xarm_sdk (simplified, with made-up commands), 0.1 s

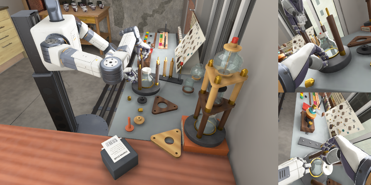R 529 -15 193, 0 0 -100, 72 69 0, 17, tips 16 31 124, 24 63 125, 5 63 125, -10 43 56, -22 42 51. L 479 -67 47, 59 -22 -78, -81 -13 -58, 3, tips 15 -39 124, 24 -56 126, 6 -56 125, -10 -40 66, -22 -39 60. Base. Camera 425 -1056 710, 7 79 -61, 100 -9 0
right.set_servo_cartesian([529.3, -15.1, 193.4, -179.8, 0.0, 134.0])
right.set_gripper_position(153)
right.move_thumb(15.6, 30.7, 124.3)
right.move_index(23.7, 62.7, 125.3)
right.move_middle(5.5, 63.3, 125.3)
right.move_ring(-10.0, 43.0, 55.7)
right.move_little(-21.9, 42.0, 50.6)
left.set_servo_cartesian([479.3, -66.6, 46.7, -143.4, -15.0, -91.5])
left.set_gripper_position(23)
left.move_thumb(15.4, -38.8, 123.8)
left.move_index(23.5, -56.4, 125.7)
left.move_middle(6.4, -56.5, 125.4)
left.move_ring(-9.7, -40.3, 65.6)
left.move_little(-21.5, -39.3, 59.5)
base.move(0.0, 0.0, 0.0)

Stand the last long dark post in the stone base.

right.set_servo_cartesian([531.0, -14.1, 193.4, -179.7, 0.0, 107.3])
right.set_gripper_position(23)
right.move_thumb(17.1, 47.6, 119.1)
right.move_index(22.5, 56.5, 123.4)
right.move_middle(5.4, 54.4, 122.0)
right.move_ring(-10.3, 42.4, 56.0)
right.move_little(-21.4, 41.5, 50.9)
left.set_servo_cartesian([479.4, -65.7, 40.6, -143.8, -14.7, -91.3])
left.set_gripper_position(165)
left.move_thumb(12.1, -23.0, 126.7)
left.move_index(23.6, -56.3, 125.1)
left.move_middle(6.4, -56.1, 125.4)
left.move_ring(-9.7, -40.4, 64.8)
left.move_little(-21.4, -39.3, 59.5)
base.move(0.0, -0.1, 0.0)
